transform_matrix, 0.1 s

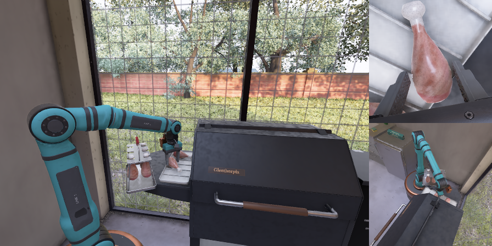R 471 244 884, -1 1 -100, -95 -32 0, 62. Base. Camera 303 -665 1380, 25 93 -26, 97 -26 1
matrix: 0.322 -0.947 -0.006 0.471 -0.947 -0.322 0.007 0.244 -0.009 0.003 -1.000 0.884; gripper: 0.062
base: 0.000 0.000 0.000

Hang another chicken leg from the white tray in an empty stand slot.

matrix: 0.322 -0.947 0.006 0.472 -0.947 -0.322 0.016 0.239 -0.013 -0.011 -1.000 0.906
